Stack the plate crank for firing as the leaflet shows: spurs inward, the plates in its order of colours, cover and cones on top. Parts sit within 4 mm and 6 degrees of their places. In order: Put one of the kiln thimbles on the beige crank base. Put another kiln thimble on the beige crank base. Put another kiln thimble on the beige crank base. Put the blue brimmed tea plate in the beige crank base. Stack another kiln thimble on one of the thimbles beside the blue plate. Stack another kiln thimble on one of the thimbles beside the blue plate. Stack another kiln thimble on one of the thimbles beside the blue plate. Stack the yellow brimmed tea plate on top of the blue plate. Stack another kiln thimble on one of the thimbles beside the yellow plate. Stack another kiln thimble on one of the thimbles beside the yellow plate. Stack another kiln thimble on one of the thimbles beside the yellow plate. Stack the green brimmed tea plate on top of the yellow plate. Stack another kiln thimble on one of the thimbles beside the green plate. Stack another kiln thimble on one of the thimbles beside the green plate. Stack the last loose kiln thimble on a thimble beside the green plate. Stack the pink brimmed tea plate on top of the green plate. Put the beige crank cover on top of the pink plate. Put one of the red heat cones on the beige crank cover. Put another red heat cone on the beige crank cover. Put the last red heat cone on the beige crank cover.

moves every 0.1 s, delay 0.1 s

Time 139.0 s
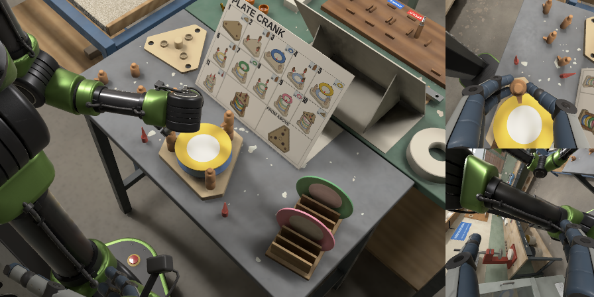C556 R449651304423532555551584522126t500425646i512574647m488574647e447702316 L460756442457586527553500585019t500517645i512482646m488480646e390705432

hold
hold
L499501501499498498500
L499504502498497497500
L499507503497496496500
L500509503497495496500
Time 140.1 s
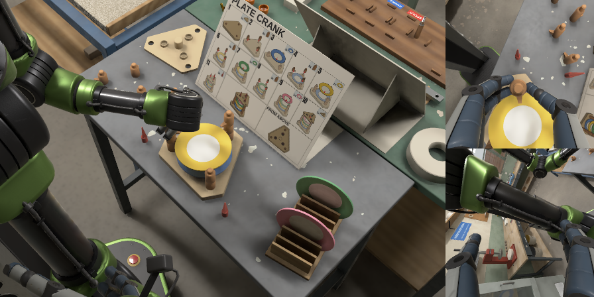C556 R449651304423532555551584522126t500425646i512574647m488574647e447702316 L460762442460589521548501588019t500517645i512482646m488480646e390705432

hold
hold
hold
L499501500t500497499i500502499m500503499
L499502500t500499500i500500501m500501500
Lt500501500i500498500m500498500
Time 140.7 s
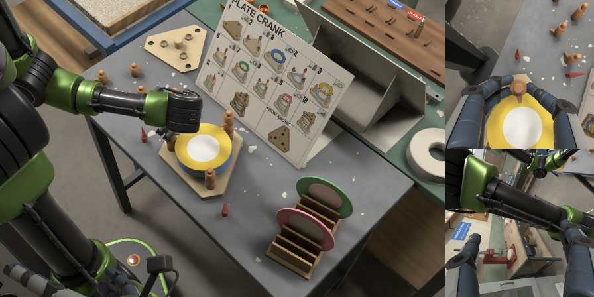C556 R449651304423532555551584522126t500425646i512574647m488574647e447702316 L460763442460589521548501588020t500518645i512482646m488480646e390705432

L499500501t500503500i500497500m500497500
L499495501t500504500i500496500m500496500
L499488501t500509500i500493500m500493500
L498478501i500495500m500496500
L498470501
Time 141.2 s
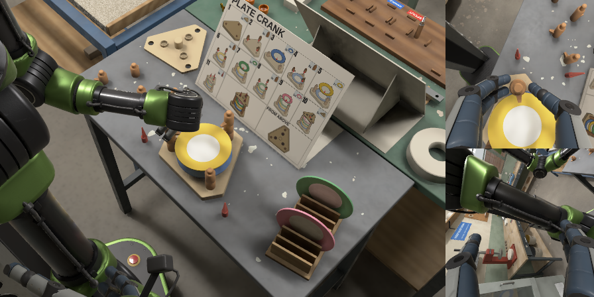C556 R449651304423532555550584522126t500425646i512574647m488574647e447702316 L460761443460589521548501588033t500525645i512476646m488474647e390705432

L496466503500499500500i500498500
L493468506500497499500
L486477515500494499500
L479487525500491498500
L470499536500488497500
